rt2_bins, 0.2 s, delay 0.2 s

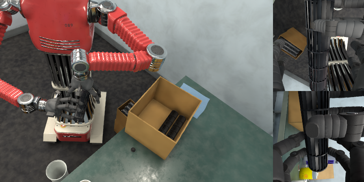R 477 149 154, 9 100 0, 1 0 100, 37, tips 18 -30 146, 18 23 146, -18 24 146, -18 -30 146. L 404 160 161, -1 0 -100, -9 -100 0, 124, tips 18 69 147, 18 -72 147, -18 -71 147, -18 70 147. Camera 991 291 959, -62 12 -77, 3 99 14

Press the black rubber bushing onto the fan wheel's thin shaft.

0 128 128 128 128 128 128 210 128 128 128 128 128 128 128 128 128 128 128 128 136 136 143 129 127 126 60 128 127 128 128 134 128 128 134 128 128 123 128
